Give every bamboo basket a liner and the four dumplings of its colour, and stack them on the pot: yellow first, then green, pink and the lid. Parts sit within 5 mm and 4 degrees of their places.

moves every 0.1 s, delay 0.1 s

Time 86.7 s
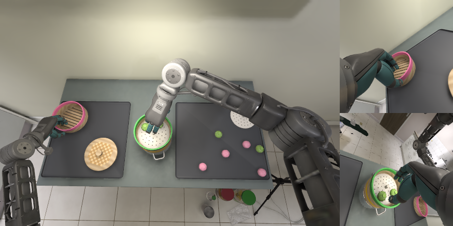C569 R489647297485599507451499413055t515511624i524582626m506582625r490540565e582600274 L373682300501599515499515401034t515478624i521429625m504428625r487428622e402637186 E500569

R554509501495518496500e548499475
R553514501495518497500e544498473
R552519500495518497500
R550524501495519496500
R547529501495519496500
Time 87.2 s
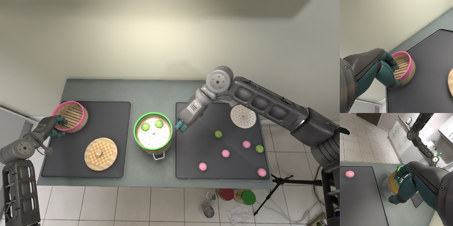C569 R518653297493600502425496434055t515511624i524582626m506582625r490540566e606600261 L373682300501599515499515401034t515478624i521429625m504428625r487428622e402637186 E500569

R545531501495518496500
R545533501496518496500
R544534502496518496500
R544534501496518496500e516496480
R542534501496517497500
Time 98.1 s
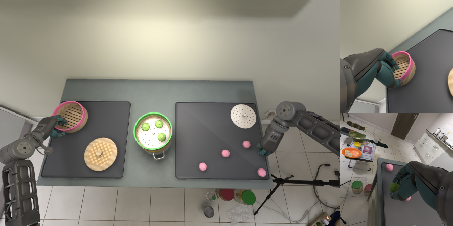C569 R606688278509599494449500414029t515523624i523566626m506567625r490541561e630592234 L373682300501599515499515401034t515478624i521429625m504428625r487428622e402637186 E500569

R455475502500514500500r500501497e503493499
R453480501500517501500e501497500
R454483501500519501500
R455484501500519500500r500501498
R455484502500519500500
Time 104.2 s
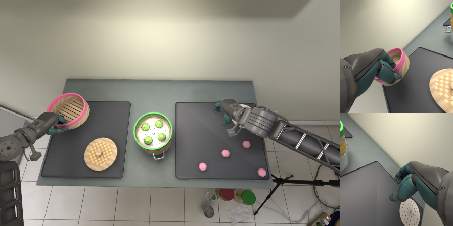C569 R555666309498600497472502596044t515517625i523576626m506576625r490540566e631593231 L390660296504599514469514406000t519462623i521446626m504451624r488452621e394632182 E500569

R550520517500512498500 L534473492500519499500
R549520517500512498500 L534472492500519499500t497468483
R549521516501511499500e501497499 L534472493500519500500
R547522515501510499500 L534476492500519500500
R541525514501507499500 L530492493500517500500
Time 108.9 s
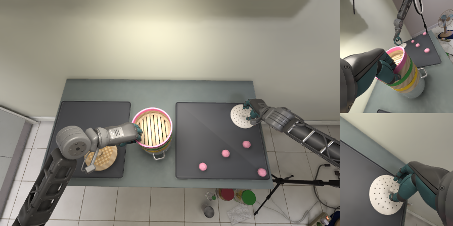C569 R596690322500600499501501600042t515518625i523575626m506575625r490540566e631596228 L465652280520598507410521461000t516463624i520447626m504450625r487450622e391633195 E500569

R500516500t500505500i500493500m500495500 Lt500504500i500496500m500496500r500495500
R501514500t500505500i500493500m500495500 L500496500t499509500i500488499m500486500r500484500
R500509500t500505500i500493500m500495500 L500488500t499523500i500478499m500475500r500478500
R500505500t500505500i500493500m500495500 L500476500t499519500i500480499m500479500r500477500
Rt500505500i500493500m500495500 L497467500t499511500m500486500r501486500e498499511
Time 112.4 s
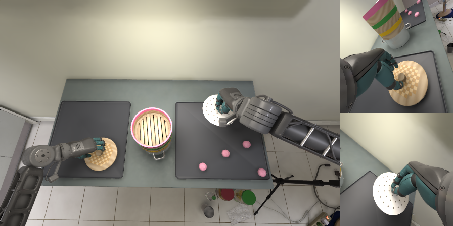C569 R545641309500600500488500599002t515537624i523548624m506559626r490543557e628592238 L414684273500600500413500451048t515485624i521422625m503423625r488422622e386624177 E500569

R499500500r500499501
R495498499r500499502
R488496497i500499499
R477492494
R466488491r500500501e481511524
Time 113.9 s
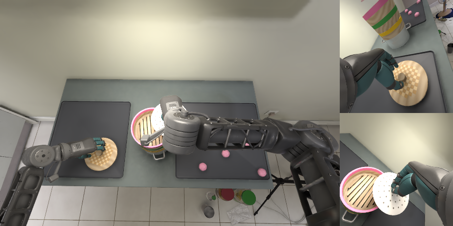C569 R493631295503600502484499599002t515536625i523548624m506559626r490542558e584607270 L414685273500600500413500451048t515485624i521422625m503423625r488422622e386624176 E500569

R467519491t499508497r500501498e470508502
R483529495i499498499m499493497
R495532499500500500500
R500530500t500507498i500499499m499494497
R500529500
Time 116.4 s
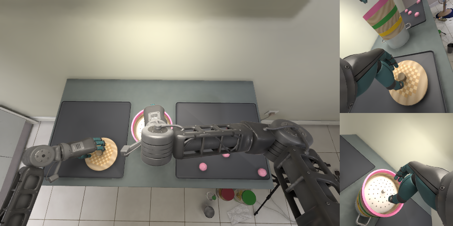C569 R483638292503600503483498599055t515511624i524581625m506582625r490540565e577610270 L414685273500600500413500451048t515485624i521422625m503423625r488422622e386624176 E500569

R556505501500495497500e560489478
R556509501500495497500e561485473
R556513499500495497500e558482467
R555518498501495497500e555482460
R552523497501495497500e550480457
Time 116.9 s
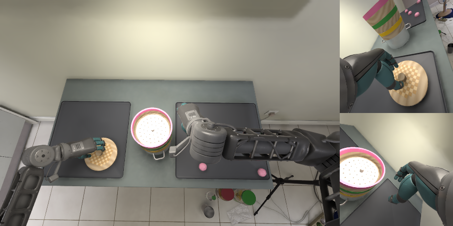C569 R514639292508600504474498597055t515512625i524582626m506582625r490540566e608603258 L414685273500600500413500451048t515485624i521422625m503423625r488422622e386624176 E500569

R550526496500495497500
R549527495500496498500
R549529494500496498500
R549530494500495497500
R549529495501495497500
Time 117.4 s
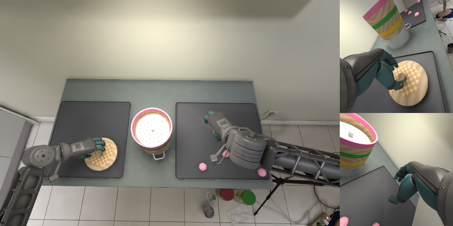C569 R541652290512599506466499594055t515512625i524582626m506582625r490540566e630591234 L414685273501600500413500451048t515485624i521422625m503423625r488422622e386624176 E500569

R549529495501495497500
R549529494500495498500
R549529494500495498500
R549529495501495498500
R549530495501495497500
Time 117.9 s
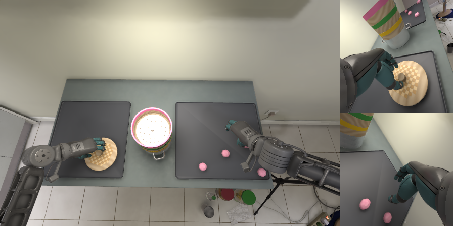C569 R568667287516598508457500590055t515512625i524582626m506582625r490540566e638578216 L414685273500600500413500451048t515485624i521422625m503423625r488422622e386624176 E500569

R547530495500496498500
R540533495500497498500
R531534497
R517528498
R507519499500500500500
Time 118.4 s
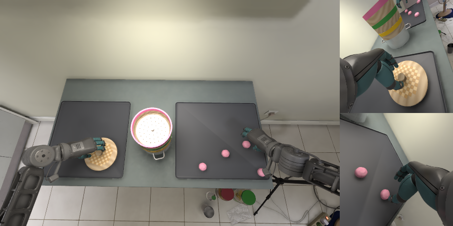C569 R590684284519598510451501587055t515512625i524582626m506582625r490540566e639575211 L414685273500600500413500451048t515485624i521422625m503423625r488422622e386624176 E500569

R501510500
hold
R500500500
hold
R500501500t500505500i500495500m500495500
R500505500
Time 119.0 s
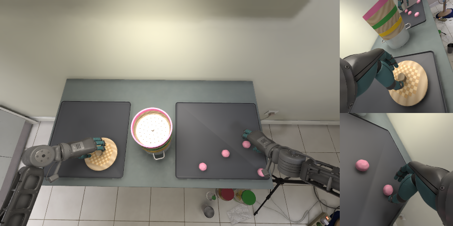C569 R592689284519598510451501587055t515512625i524582626m506582625r490540566e639577212 L414685273500600500413500451048t515485624i521422625m503423625r488422622e386624176 E500569

R500511500t500505500i500495500m500495500
R500516500t499504500i500495500m500495500
R500518500t499504500i500495500m500495500
R500515500t500504500i500494500m500495500
R500511500t500505500i500494500m500495500
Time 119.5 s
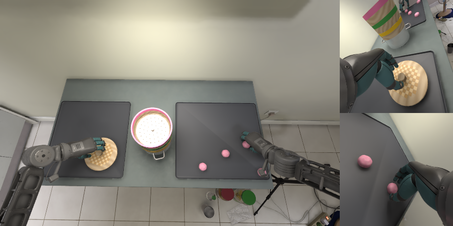C569 R592696284519598510451501587041t515518625i524574626m506575625r490540566e638582214 L414685273500600500413500451048t515485624i521422625m503423625r488422622e386624176 E500569

Rt500505500i500494500m500495500
Rt500505500i500494500m500495500
Rt500500499i500499500m500495500
Rm500498500
Rt500507499i499497499
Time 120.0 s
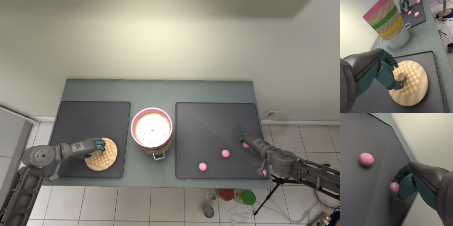C569 R592698284519598510451501587031t515521625i524568626m506568625r490540566e638584215 L414685273500600500413500451048t515485624i521422625m503423625r488422622e386624176 E500569

R500499500t501512498i499494499m500498499r500501498
R500494500r500500497
R500486500
R498473501m500496498r500500497
R494462502500499500500r500500497
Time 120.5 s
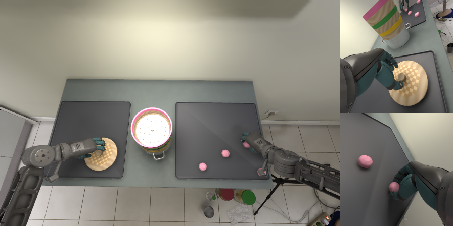C569 R592694284519598510451501587029t515524624i524568626m506568626r490540563e638582214 L414685273500600500413500451048t515485624i521422625m503423625r488422622e386624176 E500569

R481459503500497500500i499494498
R468461504500495500500r500500497
R457466506500492500500
R454470506500491500500t501510498r500501497
R453471507500490500500
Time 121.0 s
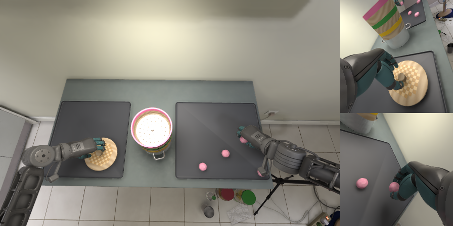C569 R578674286518598511444501583029t515524624i524567625m506568625r490540559e639575212 L414685273500600500413500451048t515485624i521422625m503423625r488422622e386624176 E500569

R453472507500490500500m500496499r500501498e496510519
R453472507500490500500i500494499r500501499
R453471507500490500500t501511498r500501499
R453472506500490501500
R453472507500490501500i499493498m500495498r500501499
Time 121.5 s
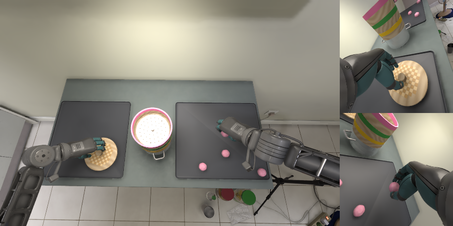C569 R552659290516598514429501571028t515524624i524567626m507568625r490542556e637581222 L414685273500600500413500451048t515485624i521422625m503423625r488422622e386624176 E500569

R454472507500490500500
R453472507500490500500
R453472507500490500500t501512498
R452473507500490500500e474509543
R451476507500490500500e470507544
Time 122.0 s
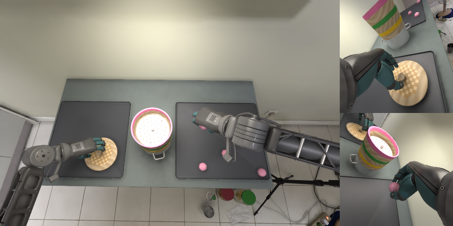C569 R527645294513598517418501557028t515524624i524566625m507567625r490543555e628589240 L414685273500600500413500451048t515485624i521422625m503423625r488422622e386624176 E500569

R450479508500490500500e466508542
R449483508500491501500e462508539
R447487508500491501500e458505538
R447493507500491500500
R449500507500493500500
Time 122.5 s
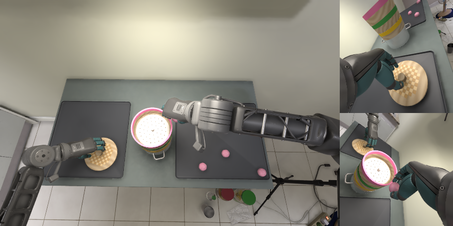C569 R503636298510598518410501543028t515524625i524567625m507568625r490543555e609592263 L414685273500600500413500451048t515485624i521422625m503423625r488422622e386624176 E500569

R461519506500496500500
R476536504500498501500
R490541501
R498535500
R500524500
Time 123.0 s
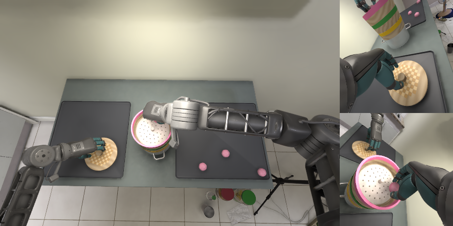C569 R485649301508598518407501536028t515524625i524567625m507568625r490543555e594600270 L414685273500600500413500451048t515485624i521422625m503423625r488422622e386624177 E500569

R500515500
R500507500
hold
hold
R500501500500500499500t501506499i499497500m500498500
R500502500t500499500i500499500m500499500
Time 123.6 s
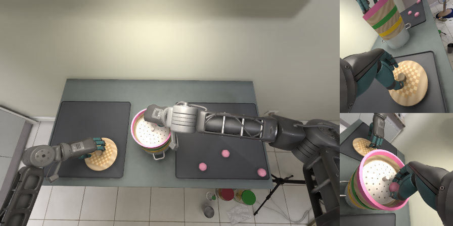C569 R485654301508598519407501536028t515524625i524566625m507568625r490543555e593603268 L414685273500600500413500451048t515485624i521422625m503423625r488422622e386624176 E500569

Rt500498500i500502500m500502500
R501501500t500496500i500504500m500504500
R501495500t500491500i500512500m500511500r500499503
R501486500t501488500i500517500m500515500r500498506e502492504
R500472500t500492500i499512500m500510500r500497507e502486507
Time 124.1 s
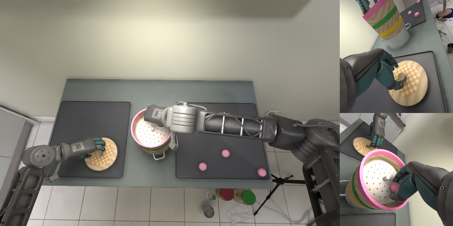C569 R485654300509598519407501536038t514519625i524571626m507572625r490543556e593603268 L414685273500600500413500451048t515485624i521422625m503423625r488422622e386624176 E500569

R502463499500499500500i499505500r500498506e505483507
R514461495500498500500i499499500r500499505e516480501
R530467490500496500500r500500503
R544482485500493500500i500499500
R551498482500489500500
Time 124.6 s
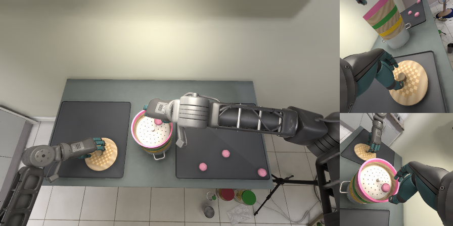C569 R491637299508598519406501533056t515511625i523582626m507582625r490540565e600594269 L414685273500600500413500451048t515485624i521422625m503423625r488422622e386624176 E500569

R553510482500488500500r500500501
R552516483499488500500
R549522483499487500500
R547528484500487500500
R545533485500488499500
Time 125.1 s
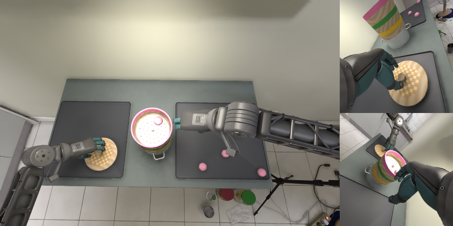C569 R516640290503598520401500515056t514511625i524582626m507582625r490540566e625587247 L414685273501600500413500451048t515485624i521422625m503423625r488422622e386624176 E500569

R543536486500488499500
R542537486500487500500
R542537486500487500500
R542537487500487499500
R541537487500487499500
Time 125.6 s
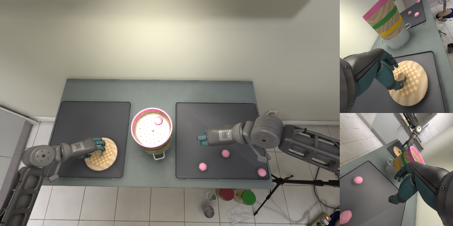C569 R541660281498598520401500490056t514511625i524582626m507582625r490540566e635582229 L414685273500600500413500451048t515485624i521422625m503423625r488422622e386624176 E500569

R541537487500487500500
R540538487500488500500
R533539489500491500500
R525538491500494500500
R514531495
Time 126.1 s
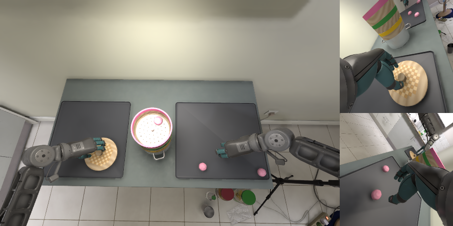C569 R561680274494598519405500470056t514511625i524582626m507582625r490540566e637582222 L414685273500600500413500451048t515485624i521422625m503423625r488422622e386624176 E500569

R506521498500498499500
R501510500
hold
hold
hold
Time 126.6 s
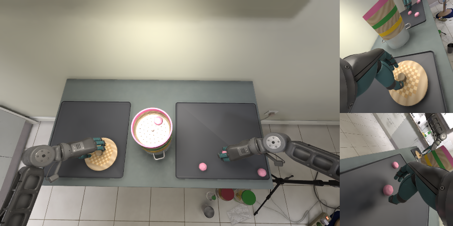C569 R565690273494598519406500466056t514511625i524582626m507582625r490540566e635585223 L414685273500600500413500451048t515485624i521422625m503423625r488422622e386624176 E500569

hold
hold
R500505500t501504500i500495500m500495500e499500504
R501511501
R500517501t500504500i500495500m500495500
R500519500t500504500i500495500m500495500
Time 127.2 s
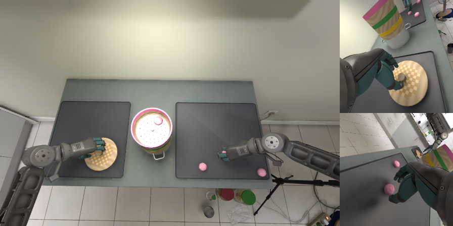C569 R565693273494598519406500466049t515514625i524578626m507578625r490540566e635586225 L414685273500600500413500451048t515485624i521422625m503423625r488422622e386624176 E500569

R500515499t500504500i500495500m500495500
R500510500t500504500i500494500m500495500
R500505500t500505500i500494500m500495500
Rt500505500i500494500m500495500
Rt500506500i500494500m500495500
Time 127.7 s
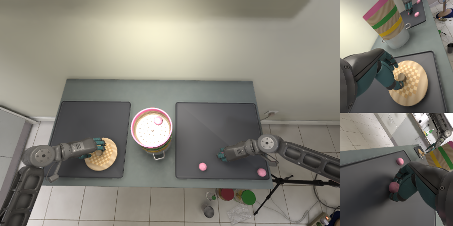C569 R565699273494598519406500466036t515520625i524570626m507571625r490540566e633590227 L414685273500600500413500451048t515485624i521422625m503423625r488422622e386624176 E500569

Rt500506500i500494500m500495500
Rt500501499i500499499m500495500
R500499500t500505499i500497499m500499500
R500494500t501510498i499495499m500498499r500501498
R500485500t501514497i499494499m500497498r500500497
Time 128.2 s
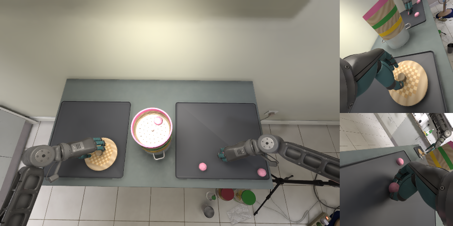C569 R565698273494598519406500466030t515521625i524567625m507567626r490540566e633590226 L414685273500600500413500451048t515485624i521422625m503423625r488422622e386624176 E500569

R498471501t501511498i499495499
R494460502500499500500i499494498r500500497
R483455505500496500500r500500497
R472456507500492500500
R463459510500489500500m499496499r500500497
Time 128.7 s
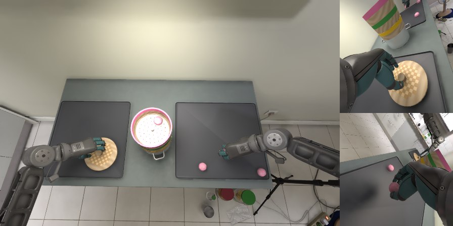C569 R560680274493598519407501462029t515523624i524567625m507567625r490540561e636583224 L414685273500600500413500451048t515485624i521422625m503423625r488422622e386624177 E500569

R460461511500488500500e492503525
R459462511500487500500t501511498i499493499m500495499r500501497e489503531
R459463510500487500500
R458463510499486501500r500501498
R459463511499486501500i499493498m500495498r500501498
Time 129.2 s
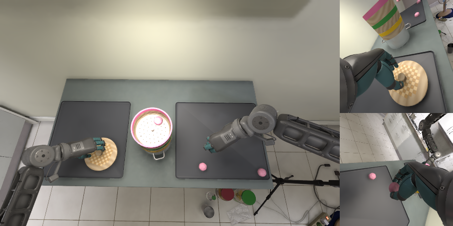C569 R539659280489598517418501442029t515523625i524566626m506567625r490541558e631584236 L414685273500600500413500451048t515485624i521422625m503423625r488422622e386624176 E500569

R459463512500487500500
R458465511500487500500r500501499
R455468511500487500500r500501499e465499543
R452473513500487500500e459498544
R449479514500487500500e454499542
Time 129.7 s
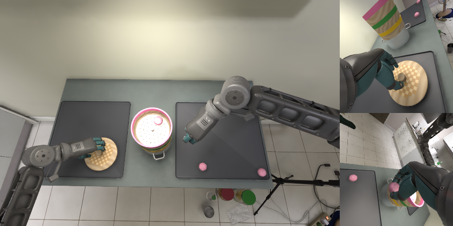C569 R516641286485598513435500424028t515523625i524566626m506567625r490543556e617586258 L414685273500600500413500451048t515485624i521422625m503423625r488422622e386624176 E500569

R447485513500487501500t501513497e448500539
R446490514500486501500
R446494514500487500500
R445497514501488500500t501513497i499493498
R447502514501490500500
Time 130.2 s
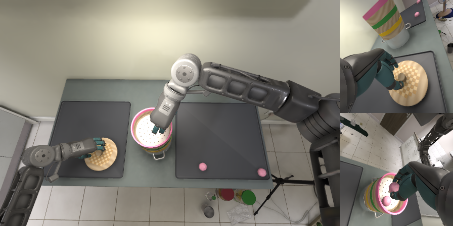C569 R488635293482598508455500411028t515523624i524566626m506567625r490543555e589586277 L414685273500600500413500451048t515485624i521422625m503423625r488422622e386624176 E500569

R458518511500493501500e450505510
R471534507500496501500
R487541503
R496537501501500500500
R500526501
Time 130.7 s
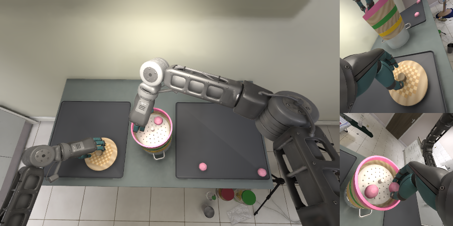C569 R472648297481598507464499407028t515523624i524566626m506567625r490543555e566591282 L414685273500600500413500451048t515485624i521422625m503423625r488422622e386624176 E500569

R501515500
R501507500
hold
hold
hold
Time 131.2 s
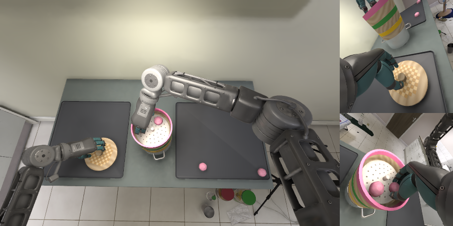C569 R472654297481598507464500407028t515523624i524566625m506567625r490543555e565595280 L414685273500600500413500451048t515485624i521422625m503423625r488422622e386624176 E500569

Rt501507499i499496499m500497499
R500502500t500501500i500500501m500499500
Rt500498500i500502500m500502500
R501500500t500496500i500504500m500505500
R501495500t500490500i500513499m500512500r500499503
R500486500t500487499i500517499m500515500r500498506e502491503
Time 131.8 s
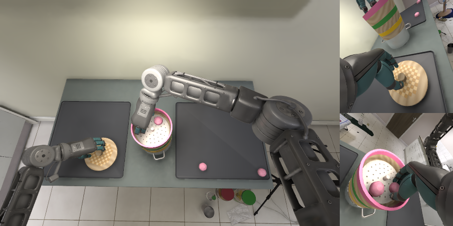C569 R472654297481598507464500407035t515520625i524569626m506570625r490543555e565595280 L414685273500600500413500451048t515485624i521422625m503423625r488422622e386624176 E500569

R500473500t500492500i500512500m500510500r500498508e503485505
R503464499t500498500i500504500r500498506e507483505
R515462495r500499505e520484503
R530467490499502499500
R544481485498504498500
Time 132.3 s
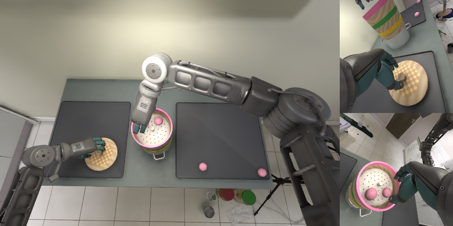C569 R476638296481598508464500407056t514511625i524582625m506582625r490540565e569588282 L414685273500600500413500451048t515485624i521422625m503423625r488422622e386624176 E500569

R551495482498506498500
R553503481497507498500e553499481
R553505482497508497500e552497477
R553508483497508497500e550497473
R553511482497508497500e548498469
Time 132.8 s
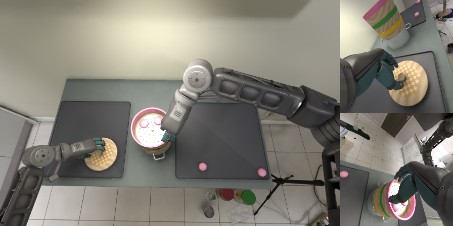C569 R503637287486599506452499412055t514512625i524582625m506582625r490540566e596586274 L414685273501600500413500451048t515485624i521422625m503423625r488422622e386624176 E500569

R552515482497508496500e544498467
R551518483497508496500e541498464
R550521483497508497500e537497462
R549523483497508497500
R548524484497508497500
